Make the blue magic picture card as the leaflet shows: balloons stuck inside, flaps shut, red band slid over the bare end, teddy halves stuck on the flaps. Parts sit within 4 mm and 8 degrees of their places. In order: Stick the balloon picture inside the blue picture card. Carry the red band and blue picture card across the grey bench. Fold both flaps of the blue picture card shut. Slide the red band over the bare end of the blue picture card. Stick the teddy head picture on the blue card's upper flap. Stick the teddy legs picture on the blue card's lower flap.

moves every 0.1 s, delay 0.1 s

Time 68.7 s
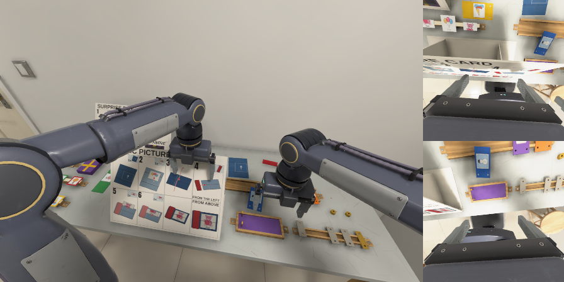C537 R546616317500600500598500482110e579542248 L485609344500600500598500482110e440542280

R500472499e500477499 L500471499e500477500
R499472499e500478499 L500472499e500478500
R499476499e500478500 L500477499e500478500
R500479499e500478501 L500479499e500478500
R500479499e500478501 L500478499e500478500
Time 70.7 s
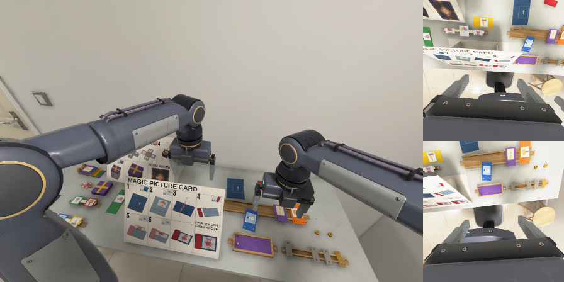C537 R546617317500600500598500482110e579541248 L485610344500600500598500482110e440541281

hold
R500498498
B501501499
B508508495
B519519489
B530529482
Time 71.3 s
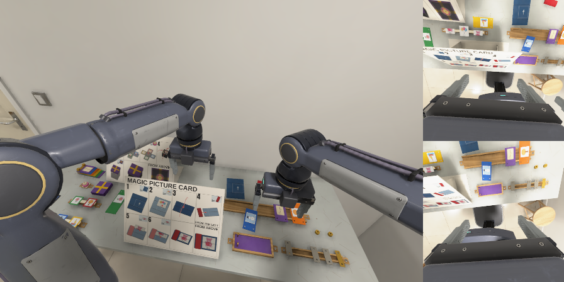C537 R546617317500600501598500482110e579541249 L485609344500600500598500482110e439541282

R496500504 B538536477
B541539475
B540538476
B533532480
B523522486
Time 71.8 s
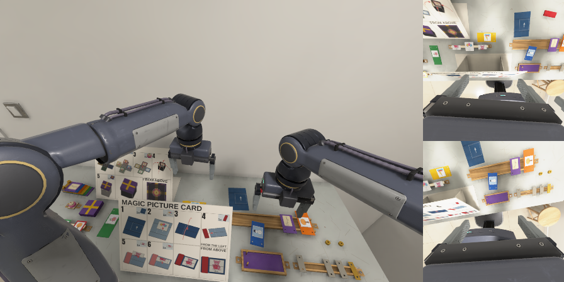C538 R546617317500600500598500482110e580541248 L485610344500600500598500482110e440541280

B510510494
hold
hold
hold
hold
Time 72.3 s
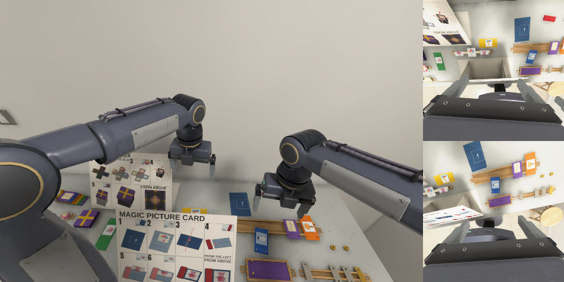C537 R546616317500600501598500482110e579541248 L485609343500600500598500482110e439541281

hold
hold
hold
R507516514502500500476 L488516506500511500462
R513532531503501499500 L475533514500523500500
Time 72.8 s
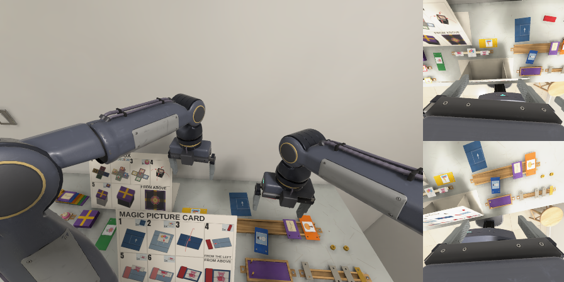C537 R546617317500600500598500482110e579541248 L485609344500600500598500482110e440541280

R518544543504501499500 L465546521500531500500
R518545545505501499500 L463548522500533500500
R520546545505501499500 L463548521501534500500
R520547545506501499500 L463549520501535500500
R521547546506501499500 L465550518501534500500
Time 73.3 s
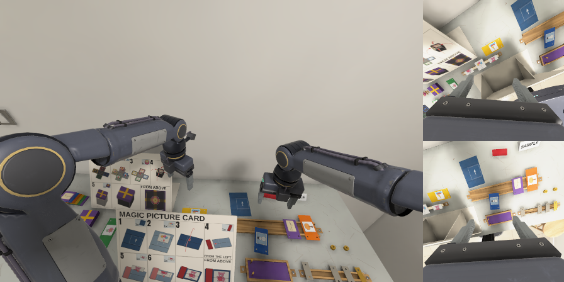C538 R555637337501600506598500481086e577544267 L469631353500600499577499436082e438544287

R520547546506501499500 L467551515500532500500
R520546545505501499500 L473551508500529500500
R520546545506501499500 L477552502501526500500
R521547546506501499500 L482552496501523500500
R521547547506501499500 L486551491501519500500
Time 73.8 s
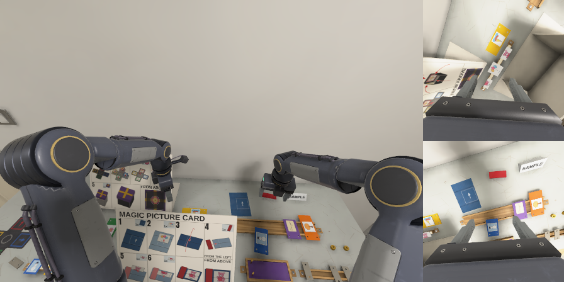C538 R565662361503599514598500479086e576557290 L453658360500600499533499406072e434552300

R521548547506501499500 L490551488501517500500
R520547546506501499500 L491550486501516501500
R519544544505501499500 L492547486500515501500
R517538539505501499500 L493541487500513500500
R511524524 L496526491
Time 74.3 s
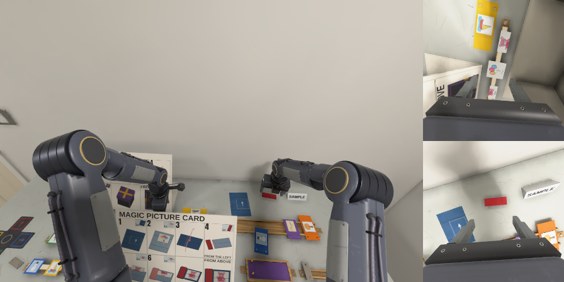C538 R574686384505597522597500478086e577580309 L448684354500600500502500400072e431561312

L498510496
hold
L500498499500500500500
hold
hold
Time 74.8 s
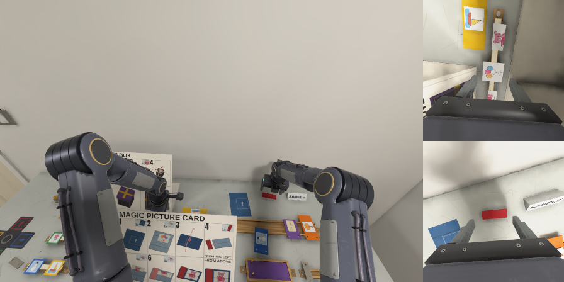C538 R577692390506597525597500477086e578588313 L447691352500600500496500400072e431565315

hold
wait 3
R500498499 L500499498
hold
hold
hold
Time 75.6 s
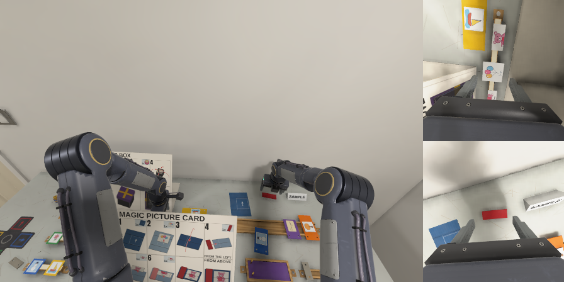C538 R577692390506597525597500477086e578588313 L447691352500600500496500400072e431565315

R501513499
R502525499500499500500
R503530498
R502525499
R501519499
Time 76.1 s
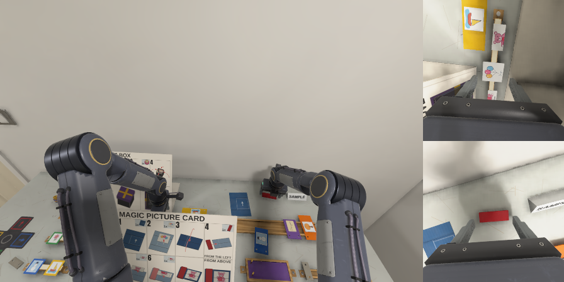C538 R578700390505597525598500478086e578593315 L447691352500600500496500400072e431565315

R501513499
R501505499
hold
hold
R500502499500500500496
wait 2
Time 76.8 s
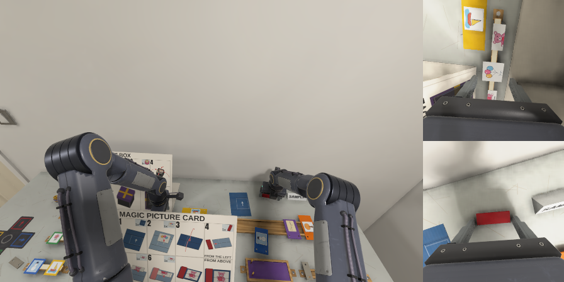C538 R578705391506597525598500478086e578597317 L447691352500600500496500400072e431565315

hold
R501502499500500500496
hold
R501502499500500500496
hold
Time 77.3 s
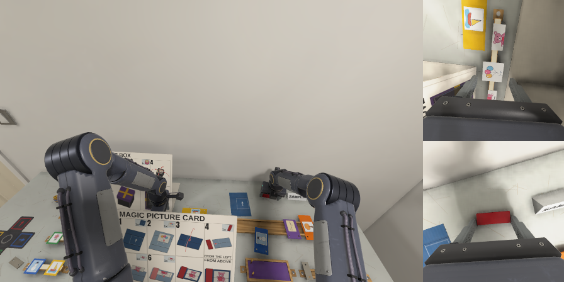C538 R578705391506597525598500478079e578597317 L447691352500600500496500400072e431565315

R501502499500500500496
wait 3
R500502499500500500496
hold
hold
L501514500
L502528500
L502529499500501500500
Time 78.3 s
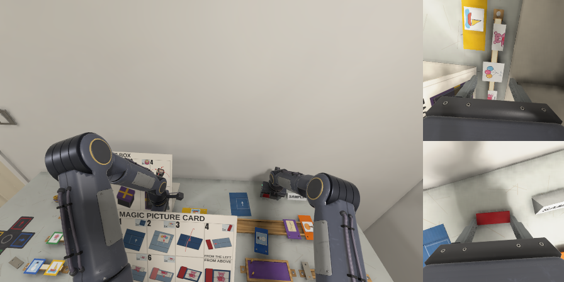C538 R578705391506597525598500478075e578597317 L447693353500600500496500400072e431566317

L501518499
L500508499
hold
hold
L501498499500500500482
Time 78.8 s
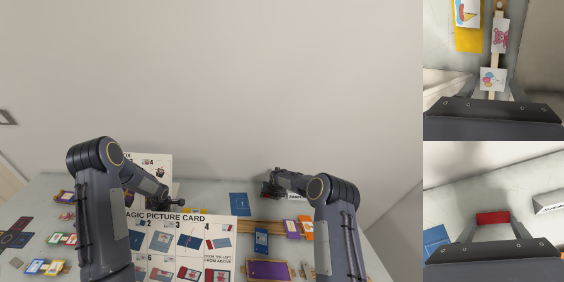C538 R578705391506597525598500478075e578597317 L447702352500600500495500400072e432572322

hold
hold
hold
hold
L500500498
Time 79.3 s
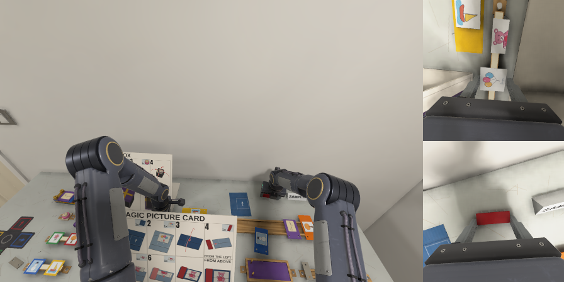C538 R578705391506597525598500478075e578597317 L447702353501600500495500400057e432572322

hold
hold
L500499499
L500497499500500500514
hold
hold
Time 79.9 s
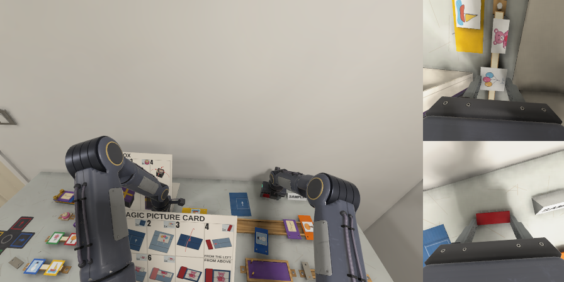C538 R578705391506597525598500478075e578597317 L447701352500600500495500400054e432572322

hold
R500502498500500500500
hold
L500500499
L500502499
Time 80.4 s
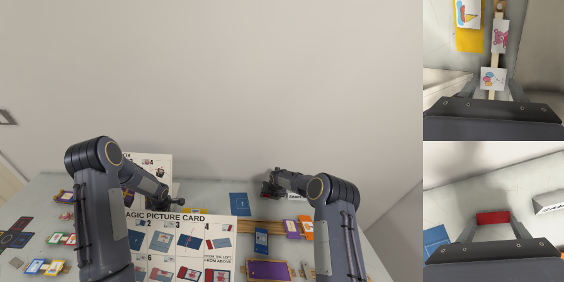C538 R578705391506597525598500478075e578597317 L447701352501600500495500400068e432572322

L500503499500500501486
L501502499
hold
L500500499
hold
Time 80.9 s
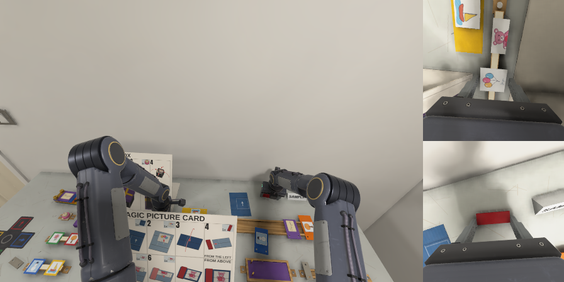C538 R578705391506597525598500478075e578597317 L447702352500600500495500400062e433572322

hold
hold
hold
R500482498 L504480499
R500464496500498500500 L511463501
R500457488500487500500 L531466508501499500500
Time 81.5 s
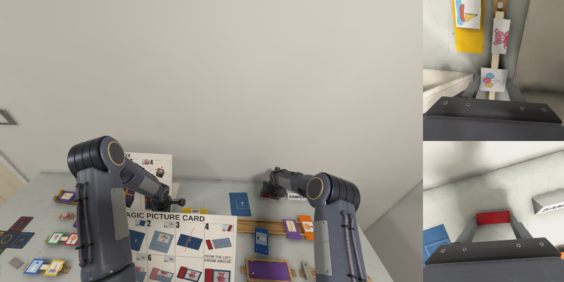C538 R578704390506597525598500478075e578596316 L448700352500600499495499400057e433571321

R499469475499475500500 L552484513
R499484469499466501500 L565496518500499500500
R499493467500463501500e539492477 L566499519
R499498465500462500500e539498477 L566500518500498499500
R498498464500462500500 L566499518
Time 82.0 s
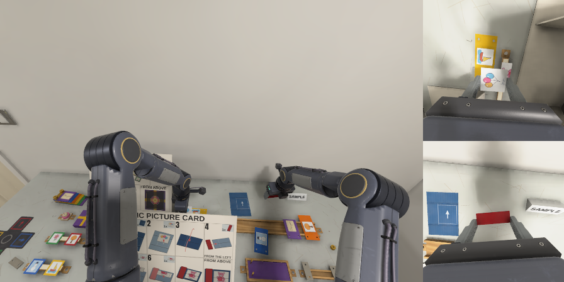C538 R577690381496597525599500514075e590583305 L469691359500600500497500400057e447568322

R497498466499463500500 L565499518
R498499470499468500500 L564499518501499500500
R499499481500480500500 L565500518501498500500
R499499491500492500500 L565500518
R499499498 L564500518500499499500
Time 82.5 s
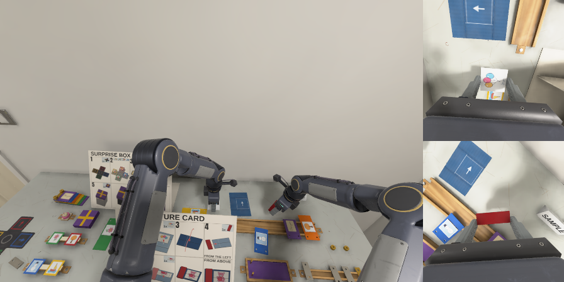C538 R577690365483597518572500569075e604583296 L502691369500600500499500400057e467577328

L564499518500499499500
L560499517
L553499515501499500500
L532499509
L512499503
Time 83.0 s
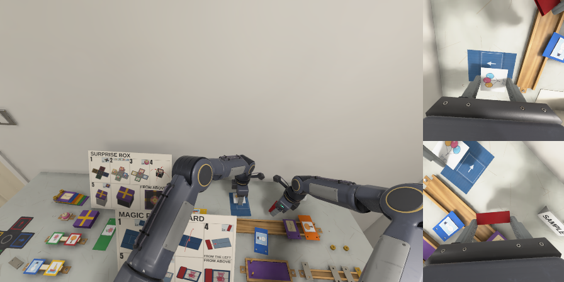C538 R577690364483597518570500571075e603583296 L536691379500600499501499400057e488594330

hold
hold
hold
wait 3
R498500499 L497499500
hold
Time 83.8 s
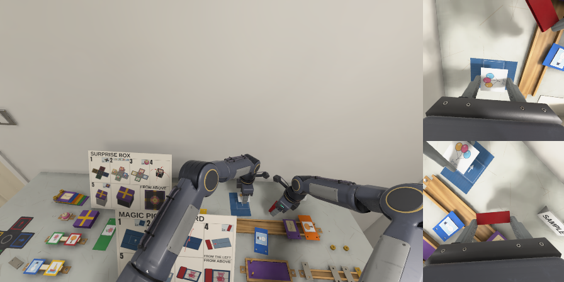C538 R577690364483597518570500571075e603583296 L540691380500600500501500400057e491597330

hold
hold
L499519499
L500537500
L499539499
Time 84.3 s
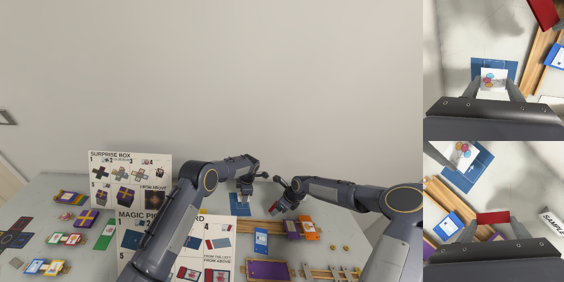C538 R576690364483597518570500571075e603583296 L539693380500600500501500400057e491598330

L500525499500500500508
L499512499
L499504499
hold
L499498499
